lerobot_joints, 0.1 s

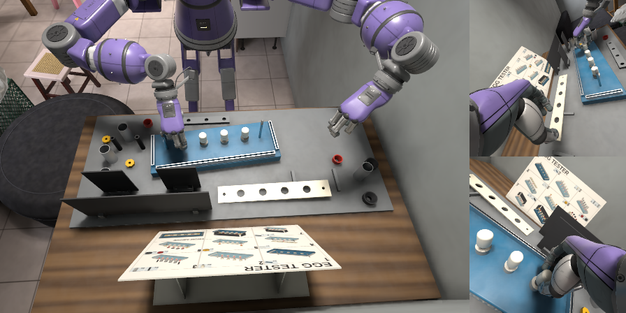R joints 106 41 -86 117 45 -79 72, 519 -79 105, 0 -1 -100, 99 12 0, 23, tips 15 27 125, 24 65 126, 6 65 125, -10 43 56. L joints 124 56 -85 54 119 -81 -60, 592 376 234, 0 0 -100, -52 85 0, 34, tips 15 -22 125, 23 -72 126, 6 -71 125, -10 -40 66. Torso joints 410. Base. Camera 989 58 797, -49 4 -87, 6 100 1
{"right_j1.pos": 106.0, "right_j2.pos": 41.2, "right_j3.pos": -86.2, "right_j4.pos": 117.4, "right_j5.pos": 45.0, "right_j6.pos": -78.5, "right_j7.pos": 72.5, "right_grip.pos": 24, "right_thumb_x.pos": 15.0, "right_thumb_y.pos": 27.2, "right_thumb_z.pos": 125.1, "right_index_x.pos": 24.2, "right_index_y.pos": 65.1, "right_index_z.pos": 125.6, "right_middle_x.pos": 6.4, "right_middle_y.pos": 64.8, "right_middle_z.pos": 125.2, "right_ring_x.pos": -10.1, "right_ring_y.pos": 42.6, "right_ring_z.pos": 56.1, "left_j1.pos": 124.5, "left_j2.pos": 55.8, "left_j3.pos": -85.2, "left_j4.pos": 53.9, "left_j5.pos": 118.9, "left_j6.pos": -81.4, "left_j7.pos": -59.9, "left_grip.pos": 36, "left_thumb_x.pos": 15.2, "left_thumb_y.pos": -22.2, "left_thumb_z.pos": 124.5, "left_index_x.pos": 23.5, "left_index_y.pos": -71.7, "left_index_z.pos": 125.6, "left_middle_x.pos": 6.2, "left_middle_y.pos": -71.2, "left_middle_z.pos": 125.2, "left_ring_x.pos": -10.4, "left_ring_y.pos": -39.8, "left_ring_z.pos": 65.7, "t1.pos": 410.1, "forward.pos": 0.0, "left.pos": 0.0, "turn_left.pos": 0.0}

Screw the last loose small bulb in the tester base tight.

{"right_j1.pos": 107.4, "right_j2.pos": 46.8, "right_j3.pos": -86.7, "right_j4.pos": 114.1, "right_j5.pos": 58.1, "right_j6.pos": -59.8, "right_j7.pos": 41.6, "right_grip.pos": 32, "right_thumb_x.pos": 15.0, "right_thumb_y.pos": 23.2, "right_thumb_z.pos": 124.1, "right_index_x.pos": 24.2, "right_index_y.pos": 70.1, "right_index_z.pos": 125.6, "right_middle_x.pos": 6.3, "right_middle_y.pos": 69.1, "right_middle_z.pos": 125.2, "right_ring_x.pos": -10.1, "right_ring_y.pos": 40.6, "right_ring_z.pos": 61.1, "left_j1.pos": 124.6, "left_j2.pos": 55.7, "left_j3.pos": -85.2, "left_j4.pos": 53.9, "left_j5.pos": 118.8, "left_j6.pos": -81.5, "left_j7.pos": -59.8, "left_grip.pos": 35, "left_thumb_x.pos": 15.1, "left_thumb_y.pos": -22.4, "left_thumb_z.pos": 124.8, "left_index_x.pos": 23.4, "left_index_y.pos": -71.7, "left_index_z.pos": 125.6, "left_middle_x.pos": 6.1, "left_middle_y.pos": -70.6, "left_middle_z.pos": 125.2, "left_ring_x.pos": -10.5, "left_ring_y.pos": -40.4, "left_ring_z.pos": 65.0, "t1.pos": 409.5, "forward.pos": 0.0, "left.pos": 0.0, "turn_left.pos": 0.0}
